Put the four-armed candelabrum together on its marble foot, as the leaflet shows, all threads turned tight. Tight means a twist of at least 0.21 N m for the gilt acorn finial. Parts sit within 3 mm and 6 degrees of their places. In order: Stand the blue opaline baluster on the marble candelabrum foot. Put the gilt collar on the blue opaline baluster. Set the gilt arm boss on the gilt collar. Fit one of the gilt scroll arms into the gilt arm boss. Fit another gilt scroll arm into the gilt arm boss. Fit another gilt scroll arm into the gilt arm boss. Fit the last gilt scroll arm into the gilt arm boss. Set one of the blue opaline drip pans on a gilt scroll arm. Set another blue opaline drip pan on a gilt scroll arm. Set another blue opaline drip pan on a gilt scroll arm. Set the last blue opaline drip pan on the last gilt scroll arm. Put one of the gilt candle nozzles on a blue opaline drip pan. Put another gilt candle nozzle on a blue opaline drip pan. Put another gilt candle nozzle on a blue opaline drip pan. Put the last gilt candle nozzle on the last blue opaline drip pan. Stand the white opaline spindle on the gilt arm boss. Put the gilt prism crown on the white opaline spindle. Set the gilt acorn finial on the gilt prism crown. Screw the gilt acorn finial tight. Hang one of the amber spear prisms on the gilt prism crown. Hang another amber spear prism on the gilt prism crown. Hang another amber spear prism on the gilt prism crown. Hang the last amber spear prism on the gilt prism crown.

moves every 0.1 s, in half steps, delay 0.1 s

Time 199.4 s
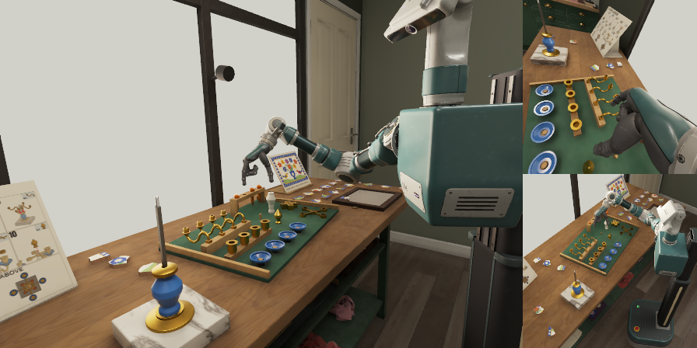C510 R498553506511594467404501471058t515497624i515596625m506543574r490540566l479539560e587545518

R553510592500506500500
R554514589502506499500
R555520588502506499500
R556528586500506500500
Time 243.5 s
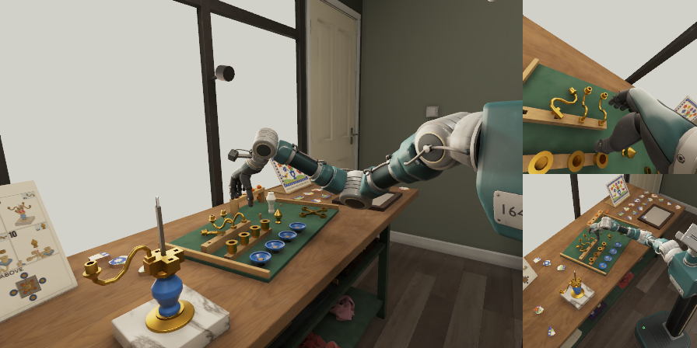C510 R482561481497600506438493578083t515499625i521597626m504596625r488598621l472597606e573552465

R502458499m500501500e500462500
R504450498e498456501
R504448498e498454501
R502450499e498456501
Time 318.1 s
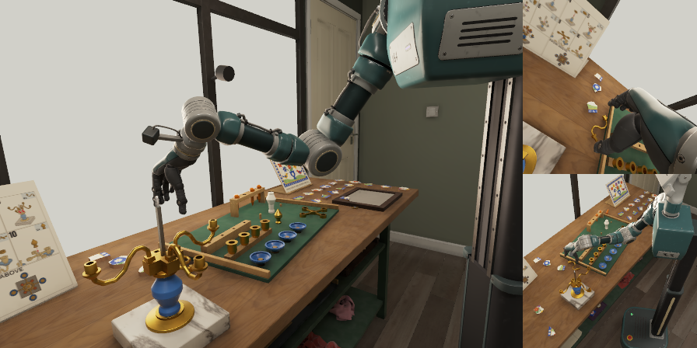C510 R446545411496600502421496561084t515497624i521594627m504597625r488598622l472599605e536521436

hold
R503500501
Ri500503498
Ri500503498
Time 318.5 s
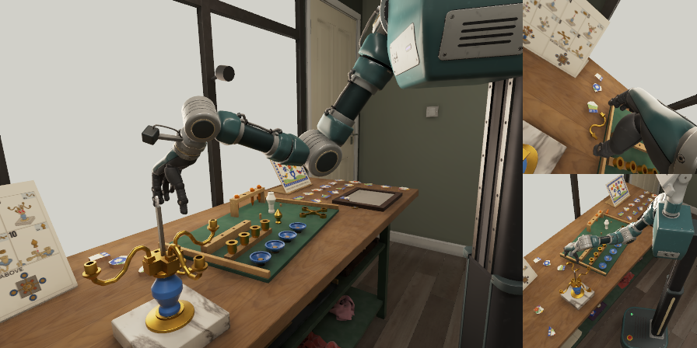C510 R446545412496600503421495561085t515496624i521595627m504597625r488598622l472599605e536521436

R503498496
R503498496
Ri501505498
Ri500504498
Rt500498500i499506498m500490499r500496500l500499500
Rt500496500i497508497m500468489r500475496l502485504
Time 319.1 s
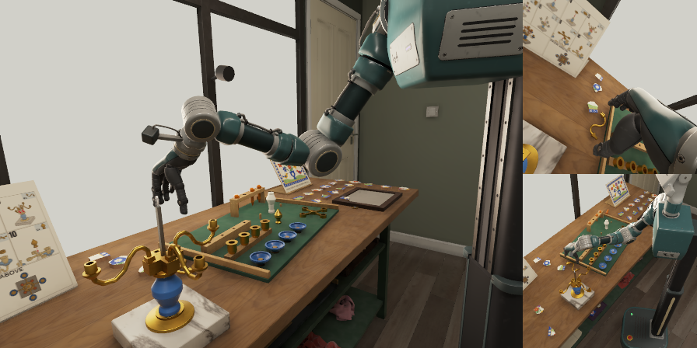C510 R446545412496600503421495561084t515496624i520594627m504597625r488598622l472598606e536521436

Rt500494500i496511497m501452467r501450476l505456498
Rt500494499i496510497m502463458r502451453l507444473
Rm502482464r502473453l504462455
Rm501495482r501493472l501488462
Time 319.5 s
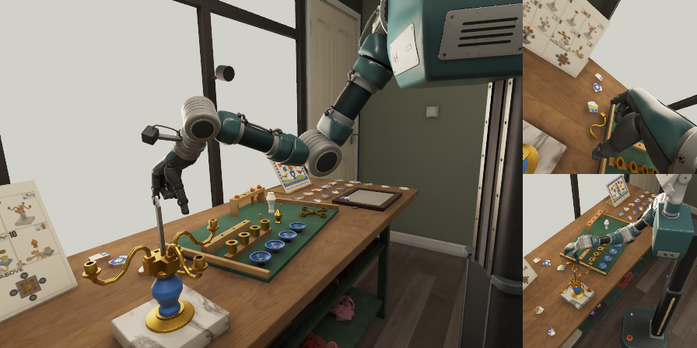C510 R446545412496600503421495561071t515489623i516604624m506546586r489542584l478542590e536521436

Rm500498493l499500481
Rl501500496
R503504505500502500500t500509501i500496501r500500498l501500497
R507514521497504504500t500514501i500491501
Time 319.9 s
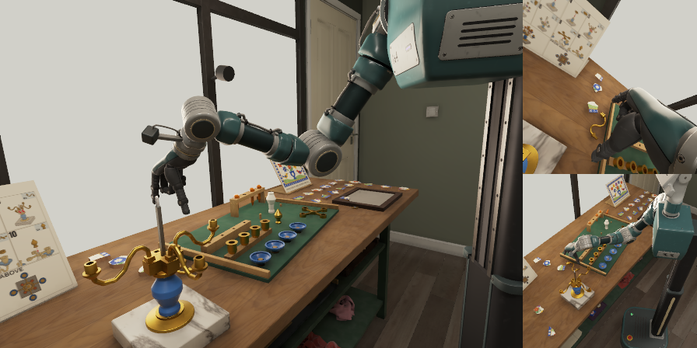C510 R446545412496600503421495561071t515488623i515605624m506543574r490540567l478538562e537521436

R512534536494510505500t500515501i500487501e527508531
R517564545490516507500t500512500i500486500e537508544
R515588546488518511500t500513500i500487500e545512535
R515598542488518511500t500514500i500487500e550518517
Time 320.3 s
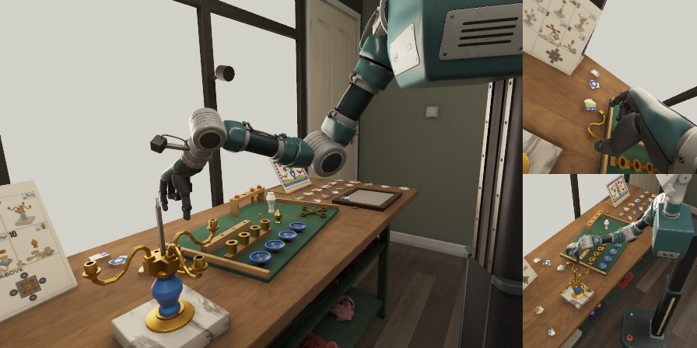C510 R448555420492600498427495568044t515507624i515588625m506543574r490540566l479539560e545523444

R513600534489520513500t500513500i500487500e547520503
R510602524489520513500t500510500i500488500e537518492
R508596516490516512500t500504500i500493500
R506576508493510508500t501506499i501492499m500500499r500501499l500500499
